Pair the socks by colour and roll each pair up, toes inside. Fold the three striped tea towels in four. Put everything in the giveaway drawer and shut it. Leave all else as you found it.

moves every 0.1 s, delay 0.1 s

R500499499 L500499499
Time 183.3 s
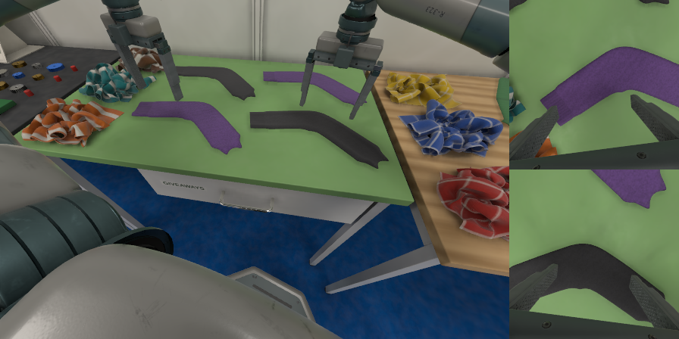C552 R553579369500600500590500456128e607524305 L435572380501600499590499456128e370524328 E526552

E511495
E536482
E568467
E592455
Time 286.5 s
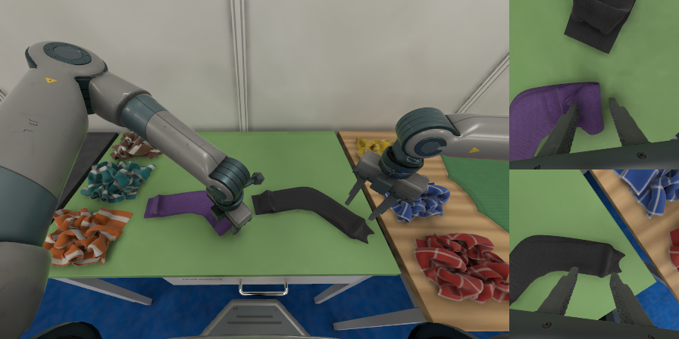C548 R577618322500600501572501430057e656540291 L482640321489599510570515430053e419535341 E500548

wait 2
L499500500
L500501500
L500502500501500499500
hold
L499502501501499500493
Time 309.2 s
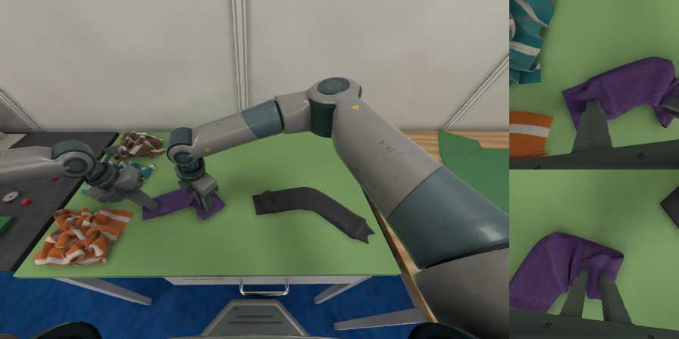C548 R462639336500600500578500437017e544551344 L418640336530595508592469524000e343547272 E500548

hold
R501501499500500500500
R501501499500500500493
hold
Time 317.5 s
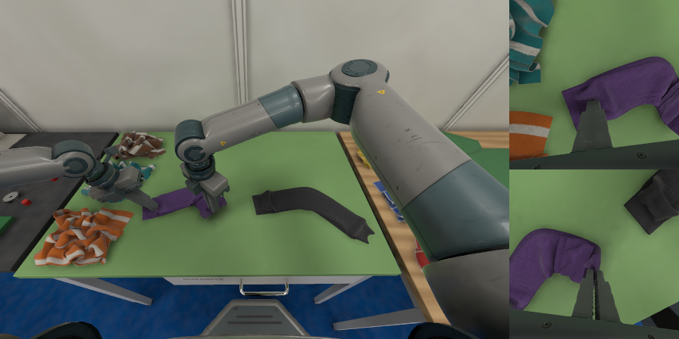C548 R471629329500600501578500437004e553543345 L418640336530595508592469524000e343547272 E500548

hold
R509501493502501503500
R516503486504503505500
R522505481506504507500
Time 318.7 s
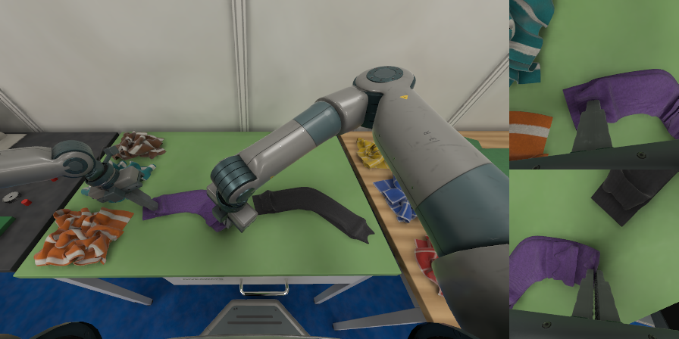C548 R484633317482597517570524433004e568547345 L418640336530595508592469524000e343547272 E500548

R510506490507502507500e509513500
R509507491507502506500e506513500 Le501503502
R508507492507502506500e505515500 Le501504502
R506507494507502506500e505519500
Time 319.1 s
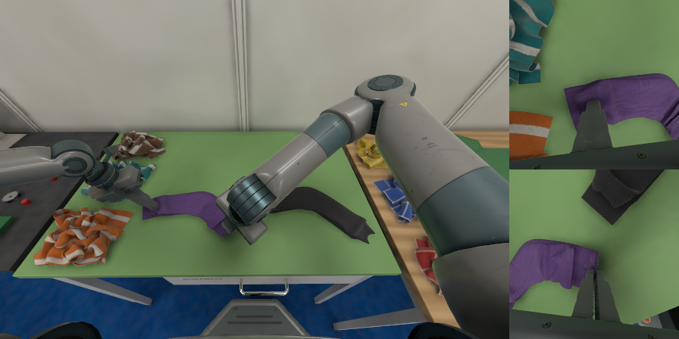C548 R487635315476594524566534434004e570551345 L418639336530595508592469524000e343547272 E500548

R504506495506502507500e506519499
Re504513499
R501502498503501503500
R501501499
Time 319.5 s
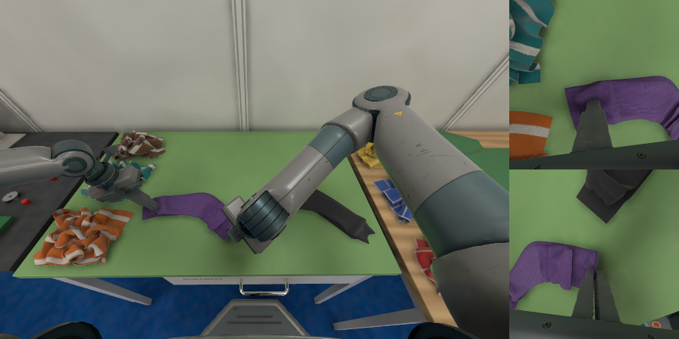C548 R488637314471591530563542434004e571556345 L418640336530595508592469524000e342547272 E500548

hold
hold
hold
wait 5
R502499497497500497510
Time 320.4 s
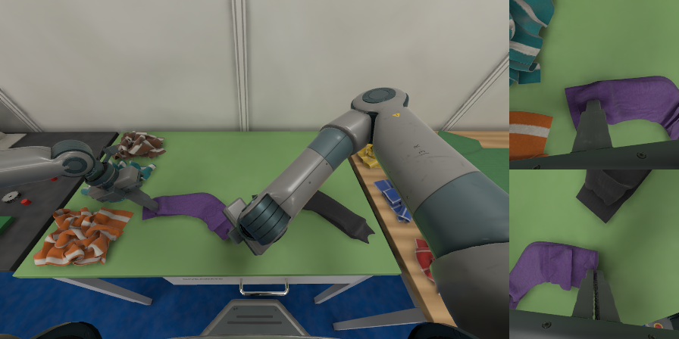C548 R488637314471591531563542435004e571556345 L418640336530595508592469524000e343547272 E500548

R504500496494500495517
R505500494491500492500
R507501493490500491509
R507500493490500491500
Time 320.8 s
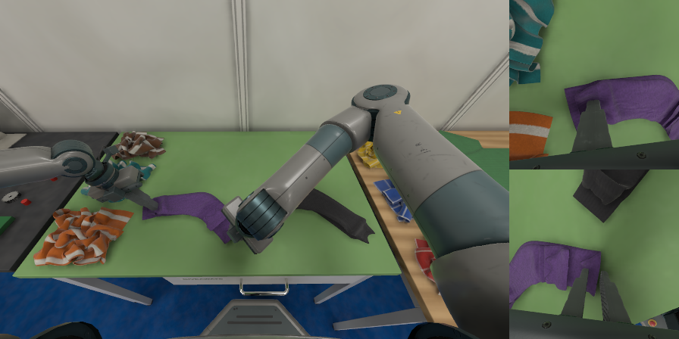C548 R489638313476594525565534432030e570553345 L418640336530595508592469524000e342547272 E500548

R508500492490500491500
R508500491492500492500
R509500490493500493500
R510500489494500494500
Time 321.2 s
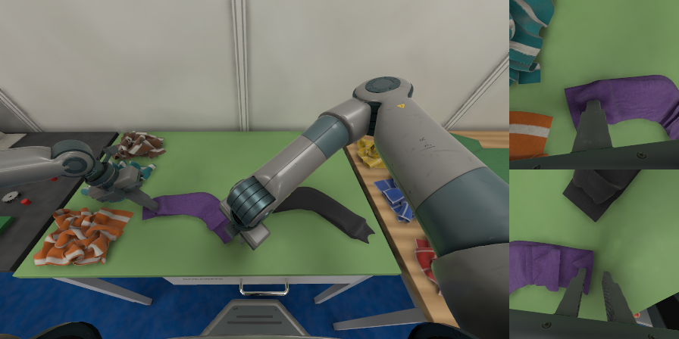C548 R491638310486598515568521429030e569550345 L418640336530595508592469524000e343547272 E500548

R511500488494500495500
R512500488494500495500
R512500488494500495500
R511499488495500495500e498494500
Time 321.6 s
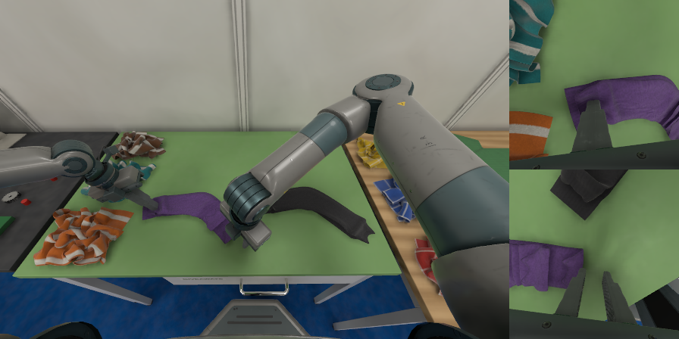C548 R494638307492599508569512428030e569549345 L418640336530595508592469524000e343547272 E500548

R510499488495500495500
R509499490495500495500
R507499493495500495500
R505494496496500496500
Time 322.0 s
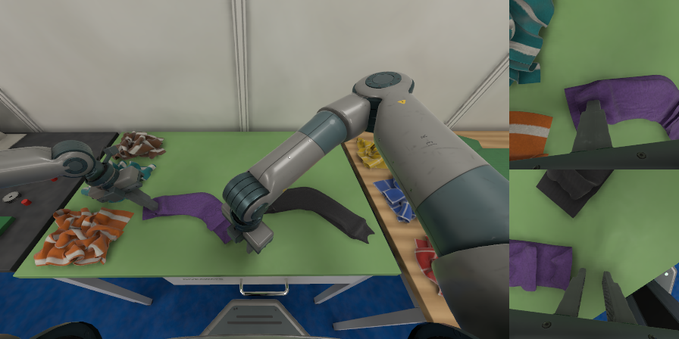C548 R497638304497600503569504428030e568548345 L418640336530595508592469524000e343547272 E500548

R502487498
R500481500
R498479502
R496482504
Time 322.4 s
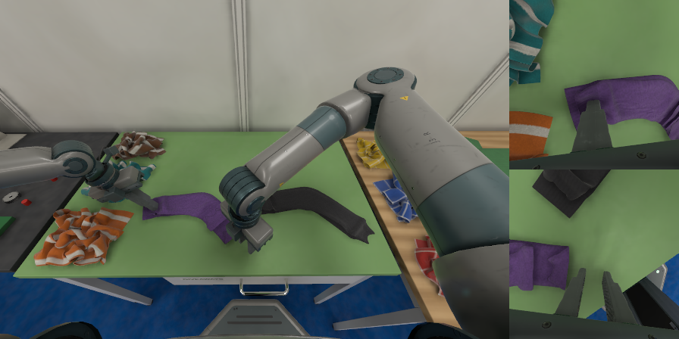C548 R498635303500600500569500428030e568545345 L418640336530595508592469524000e343547272 E500548

R493487507
R489492511500499500500
R485494515
R481495519
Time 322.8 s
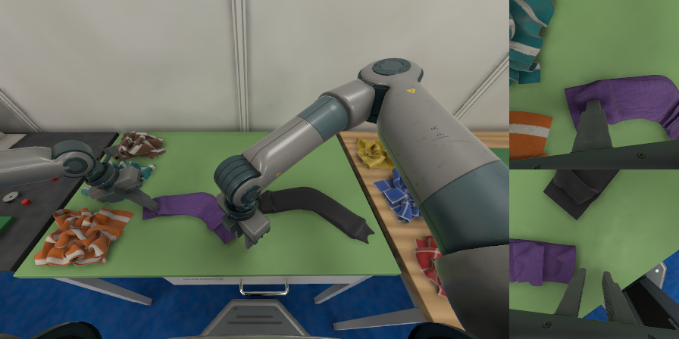C548 R495631306500600500570500428030e567542345 L418640336530595508592469524000e343547272 E500548

R477496523500499501500
R474496527
R471497530500498500500
R467498534
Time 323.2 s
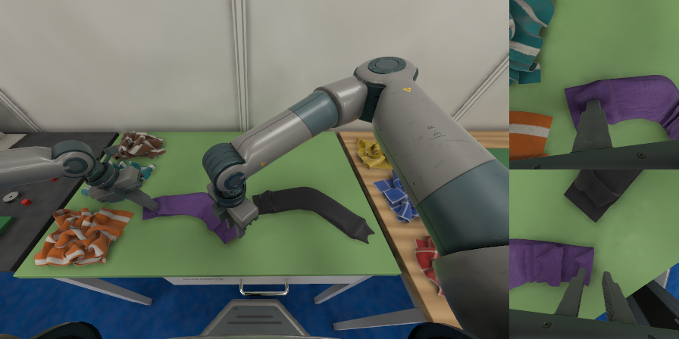C548 R488629314500600499570500429030e563542345 L418640336530595508592469524000e343547272 E500548

R466498534
R474499526501499501500
hold
hold
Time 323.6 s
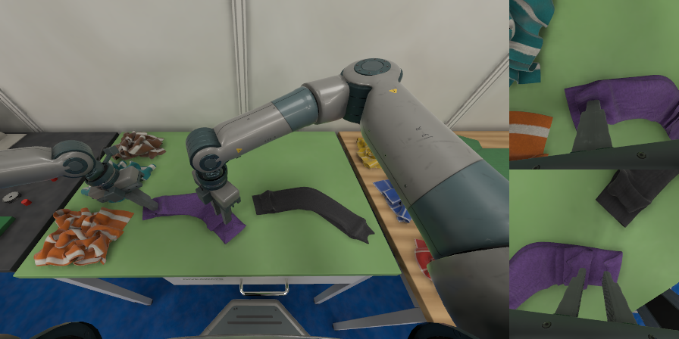C548 R478629323500600499572499430030e558543345 L419640336530595508592469524000e343547272 E500548

hold
hold
hold
hold
R497505502
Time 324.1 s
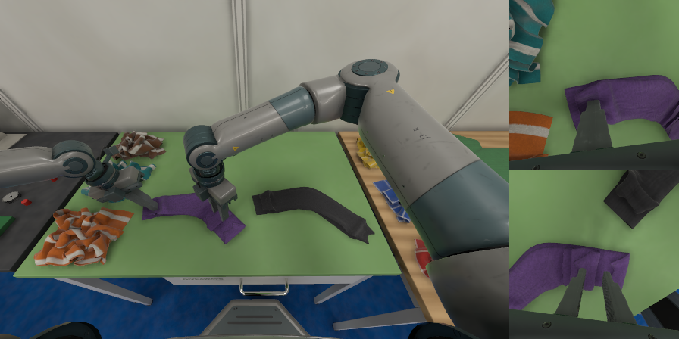C548 R477629324500600500572500430030e557543345 L418640336530595508592469524000e343547272 E500548

R494510505
R491515507500501500500e490509500
R492515507500501500497
R493514505
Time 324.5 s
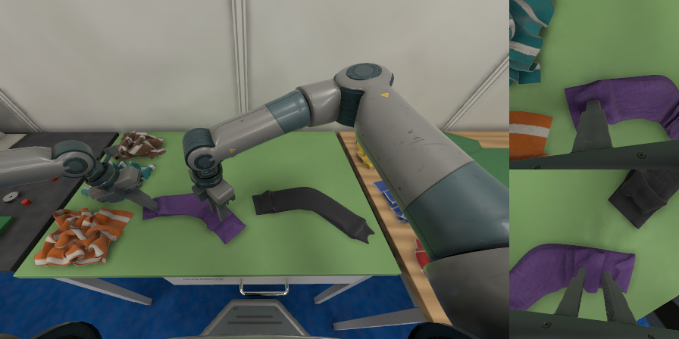C548 R475633326500600500571500430029e555545345 L418640336530595508592469524000e343547272 E500548

R495513503501501500500
R497511502
R499509501
R501507500
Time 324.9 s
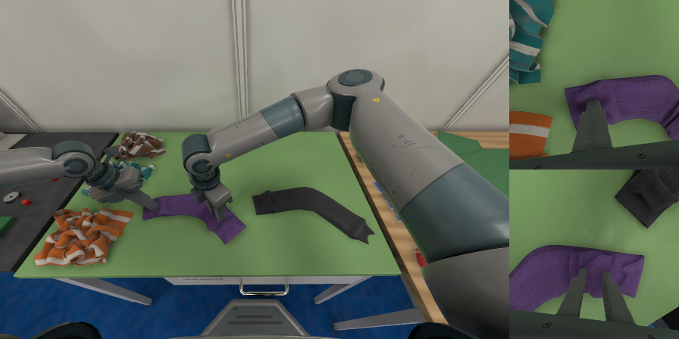C548 R473637327500600500571500429027e553548345 L419640336530595508592469524000e343547272 E500548

R501506499
hold
hold
hold
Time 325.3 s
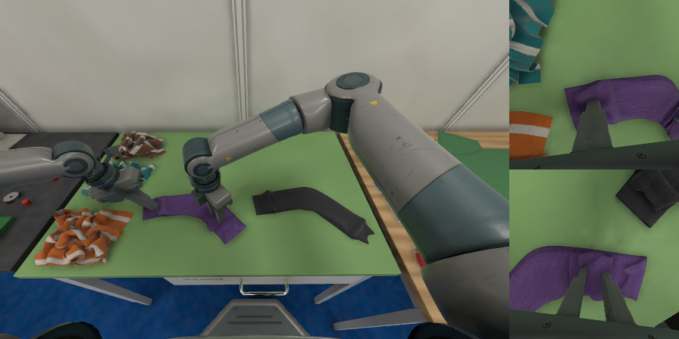C548 R473639327500600501571500429027e553549345 L418640336530595508592469524000e343547272 E500548

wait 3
R501500500
R501501500
R501502500
R501502499
R501502499
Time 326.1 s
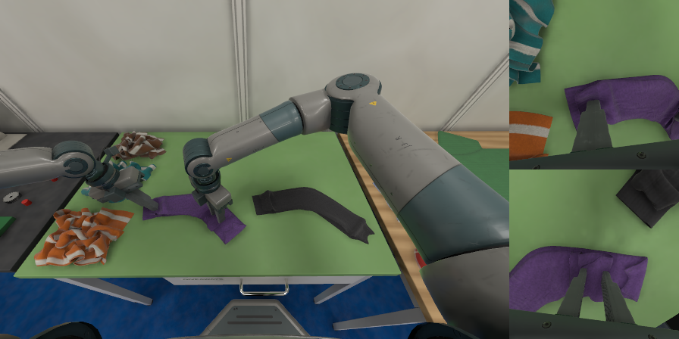C548 R473640327500600500571500429027e553549345 L418640336530595508592469524000e343547272 E500548

hold
hold
R501500499500500500494
R501501499
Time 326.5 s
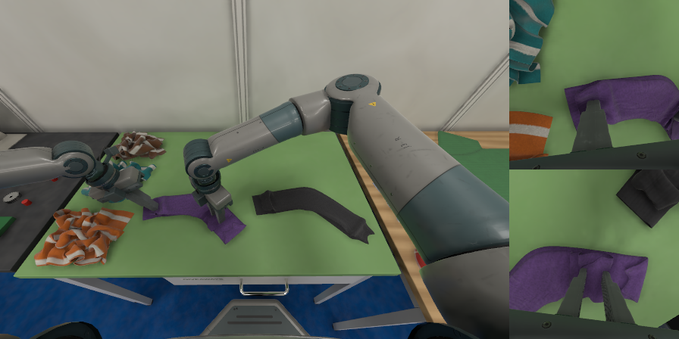C548 R473640327500600501571500429026e553549345 L418640336530595508592469524000e343547272 E500548

hold
hold
R500501499500500500494
hold
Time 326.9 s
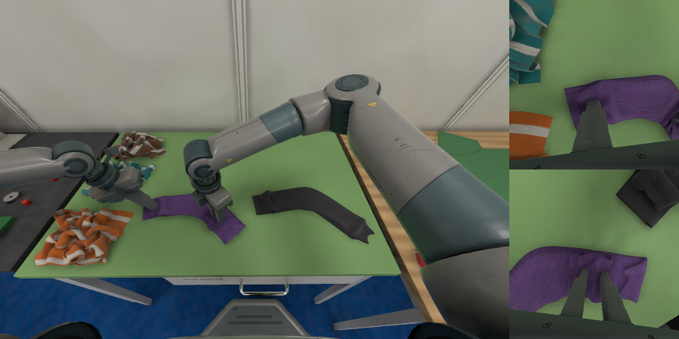C548 R473640327500600500571500429015e553550345 L418640336530595508592469524000e343547272 E500548

hold
R501500500
R501501500500500500495
hold
R501501499500500500496
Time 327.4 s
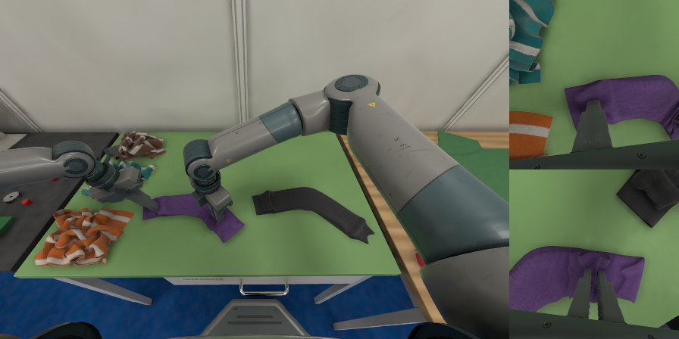C548 R473640327500600500571500429011e553550345 L418640336530595508592469524000e343547273 E500548

hold
hold
hold
hold
hold
hold
hold
hold
hold
hold
hold
hold
hold
hold
hold
hold
hold
hold
hold
R501501500
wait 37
R501496499
R502491498
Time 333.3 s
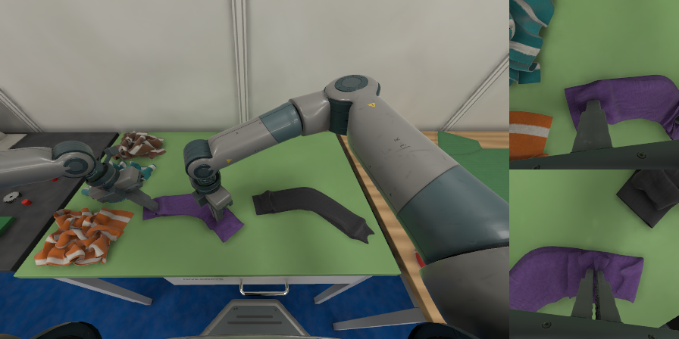C548 R473640327500600500571500429005e553550345 L418640336530595508592469524000e343547273 E500548

R502489498
R503488497500500500495
R504490496
R505491495
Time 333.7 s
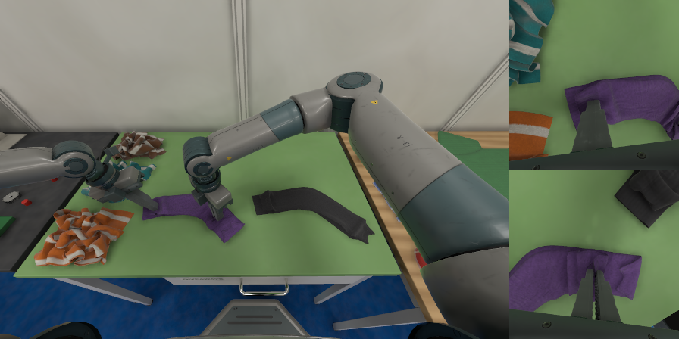C548 R474637327500600500571500429003e554548345 L418640336530595508592469524000e343547272 E500548

R508493493502500502500
R511494490504501504500
R516494486505501505500
R520495482505501506500
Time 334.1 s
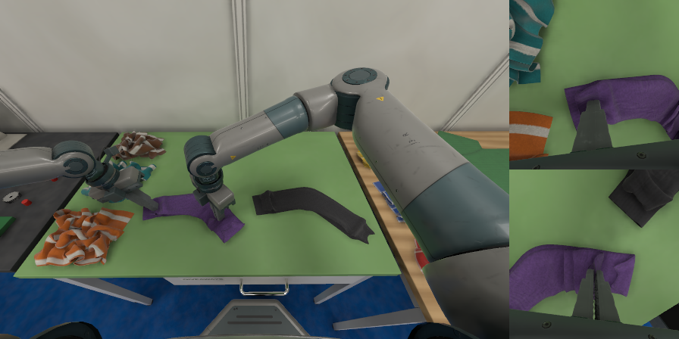C548 R476635325498600503570503429003e557546345 L419640336530595508592469524000e343547272 E500548

R521496482505501506500
R519497482505501506500
R516499485504501505500
R513500488503501503500
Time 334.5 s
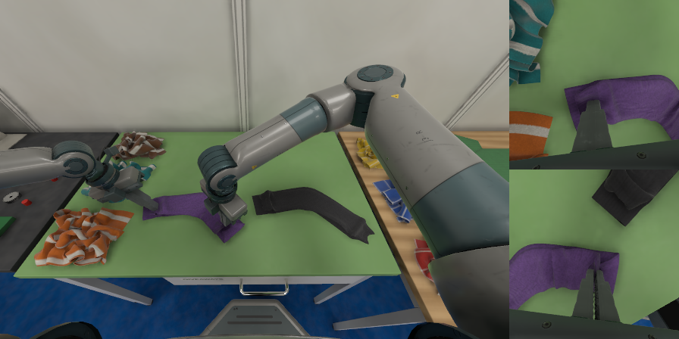C548 R482634319491599509569512429003e564545345 L418640336530595508592469524000e343547272 E500548

R510501490503501502500
R508502491502500502500
R507504492502500502500
R506506493502500503500
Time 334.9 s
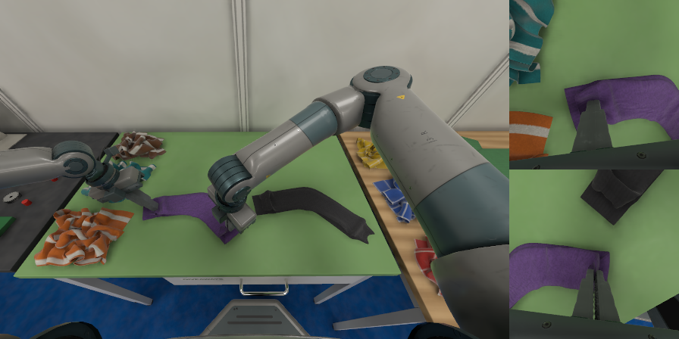C548 R485635316489599512568516429003e566547345 L418640336530595508592469524000e343547272 E500548

R505507495503500503500
R504507496
hold
R501503499501500501500
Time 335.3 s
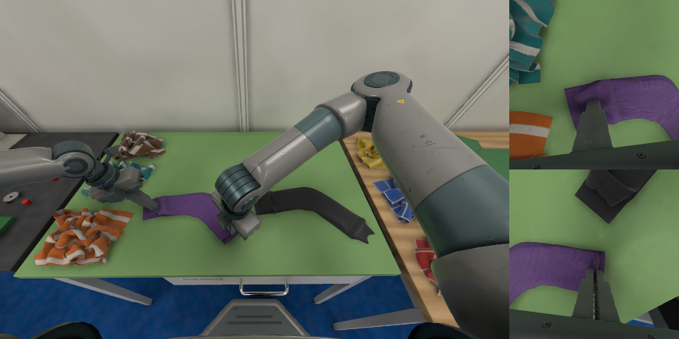C548 R487637315486598514568520429003e567549345 L418640336530595508592469524000e343547272 E500548

R501501499
hold
hold
hold
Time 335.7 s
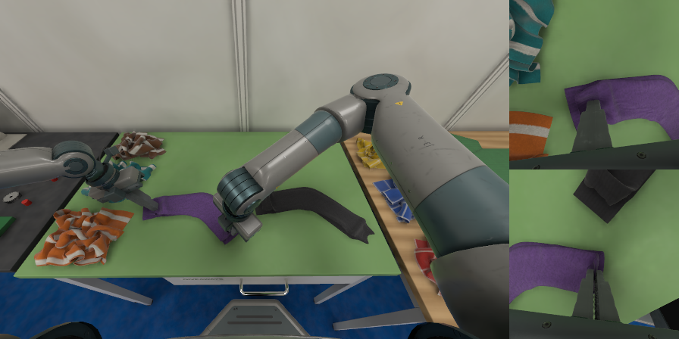C548 R487638315485598515568521429003e567550345 L418640336530595508592469524000e343547272 E500548

R500500499499500499510
R500500499498500497514
R500500500497500496500
R501500500496500496506
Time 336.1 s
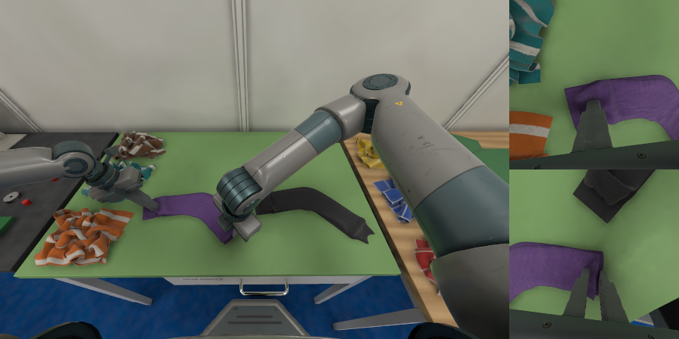C548 R487638315487598513568518429017e566549345 L418640336530595508592469524000e343547272 E500548

R501500499496500496500
R501500499496500496506
R501498499497500497500
R500495500498500498505
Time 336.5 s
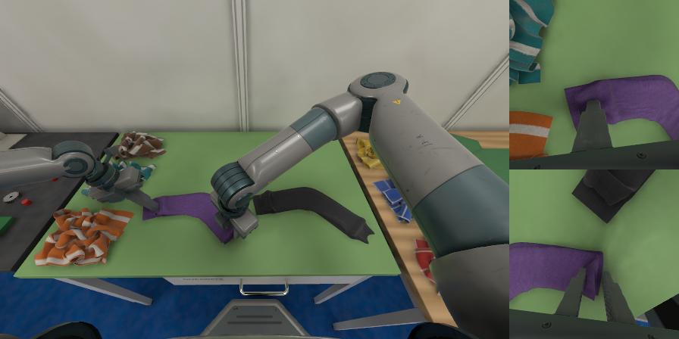C548 R487638315491599509569513428029e565549345 L418640336530595508592469524000e343547272 E500548

R500491500e497490499
R500488500499500499505
R500487500499500499500
R500488500499500499508
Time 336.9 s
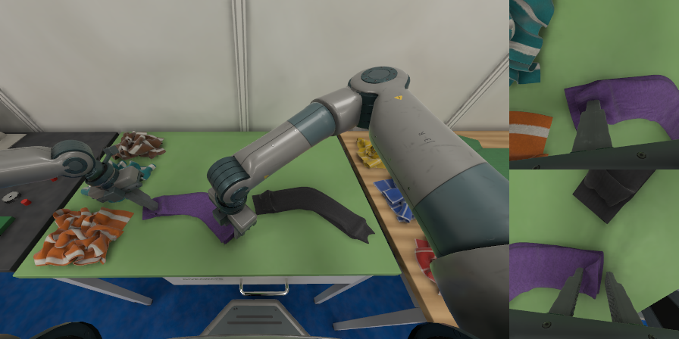C548 R486635315493599507569510428039e564544345 L418639336530595508592469524000e342547272 E500548

R500491500
R500494500499499499509
R500496501
R499497501499498499500
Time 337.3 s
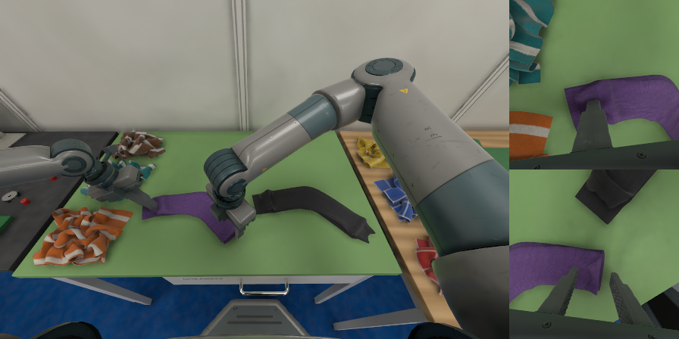C548 R486632315494600506569509428056e564542345 L418639336530595508592469524000e342547272 E500548

hold
R500499500
hold
hold
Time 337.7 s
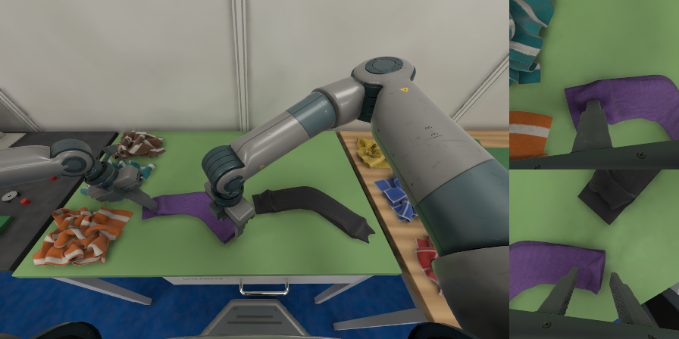C548 R486631316495600506571508430056e564542345 L418639336530595508592469524000e342547272 E500548

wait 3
R501504498500500501497 L499494499
R501509497500500501495 L498486499
R501512496 L497480499
R501512496501500501500 L497476499
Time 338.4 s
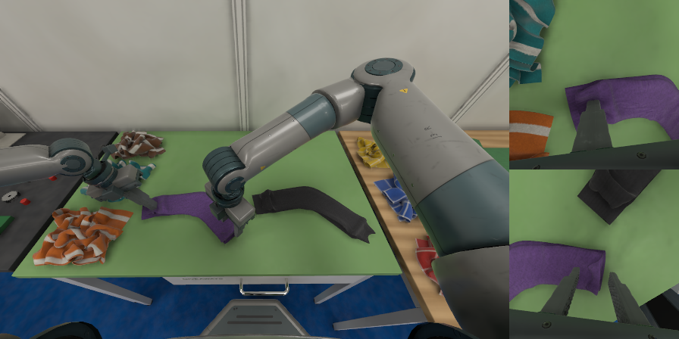C548 R486633315494600505570508429051e564544345 L418637336530595508592469524000e342547271 E500548

R501511497 L495475499e498492493
R501510498 L494474499500501501510
R501508498 L490473500499504504509
R501507499 L486473500499507507515
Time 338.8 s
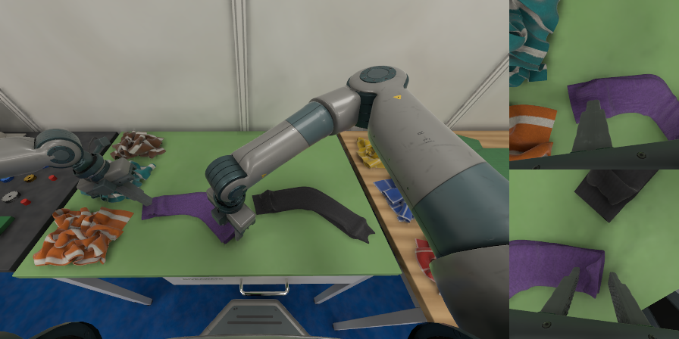C548 R486637315494600506570509430051e564547345 L416630336530595508592469524009e341545268 E500548

R501506499 L482472501499509509500
R501505500 L477472502499510510509
R501504499 L472471504498510510500
R500504499 L468470506498511511507
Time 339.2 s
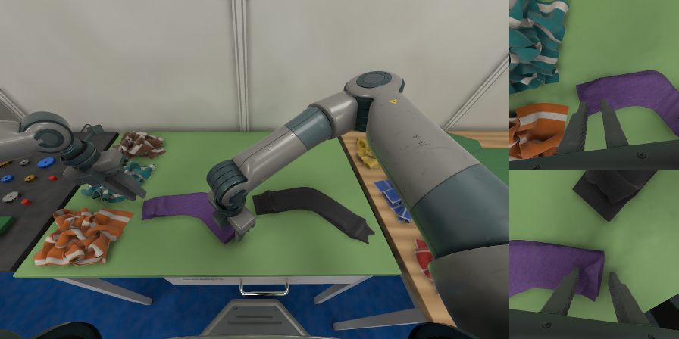C548 R486640314494600506570509430051e564548345 L411623336523597505596477516023e342543268 E500548

L464469507498511511500
R501502499 L464469508498510511500
L473477506499507508500
R501500499 L484486502
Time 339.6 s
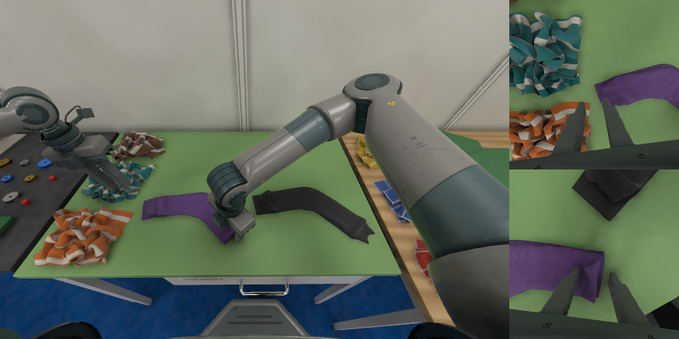C548 R486641314494600506570509430051e564549345 L399612339511599501599489504030e342539269 E500548

L494494500500502502500
hold
hold
hold
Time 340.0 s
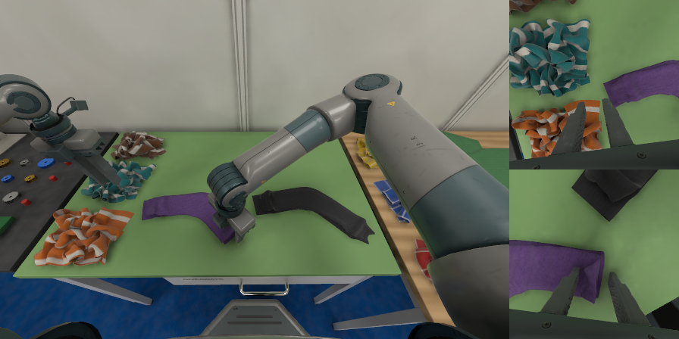C548 R486641314494600506570509430051e564550345 L396610339509600500600491501030e342539269 E500548

hold
R501500499
R501501499
R501502499
R501502499500501501491
R500501500501501501500
R498501502502501502492
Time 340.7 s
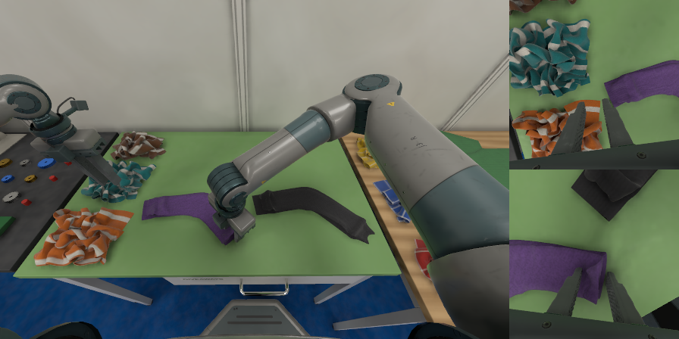C548 R486641315493600506570509429043e564550345 L396610339509600500600491501030e342539269 E500548

R497501503502500502500
R496501504503500503492
R495500505503500504500
R496500504504500504492
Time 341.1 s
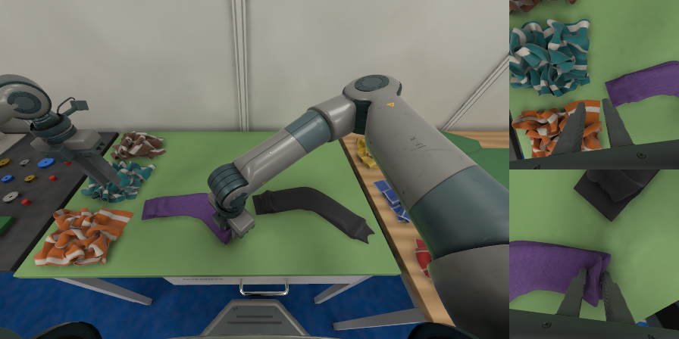C548 R485641316491599509570512429027e564550346 L396610339509600500600491501030e342539269 E500548

R496500504
R497499504502500502492
R496499504
R496499503500500500488
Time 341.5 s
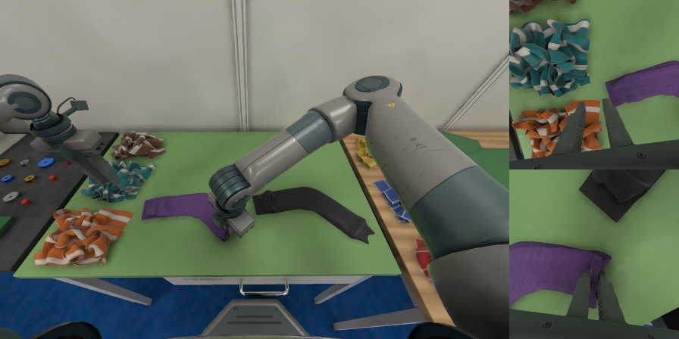C548 R484641317489599511569516430012e564550345 L396610339509600500600491501030e342539269 E500548

R498499502
R499500501
hold
hold
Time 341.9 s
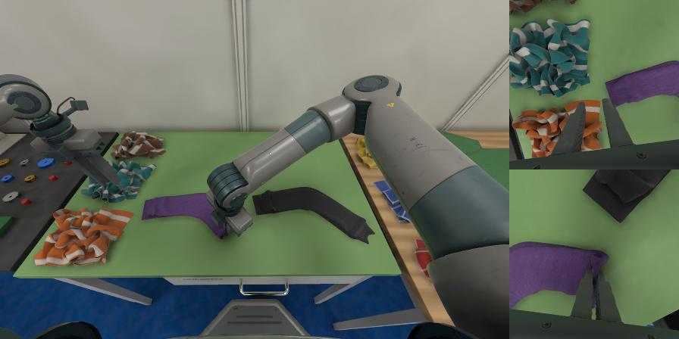C548 R483641318489599511569516430006e564550345 L396610339509600500600491501030e342539269 E500548

hold
hold
R501501499
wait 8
R501498500498500498500
R501495500496500496500
R500493500494500494500
